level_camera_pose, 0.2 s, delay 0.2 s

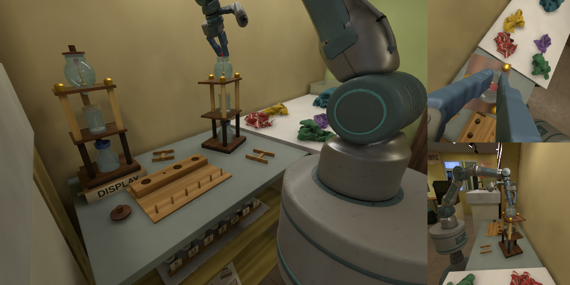R 53 0 987, 29 87 40, 83 -2 -55, 12. Base. Camera 453, -2 41 91, 100 6 0
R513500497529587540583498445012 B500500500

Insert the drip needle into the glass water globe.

R513500497528587540583499445027
